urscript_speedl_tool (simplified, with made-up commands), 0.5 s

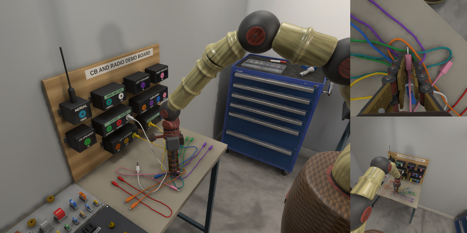R 0 712 730, 6 99 -13, 11 -14 -98, 10. Camera 743, 0 52 86, 100 -1 0

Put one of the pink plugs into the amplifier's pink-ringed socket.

speedl(in_tool([-0.013, 0.005, -0.085, 0.00, 0.00, 0.00]), a=5)
rq_move(254)
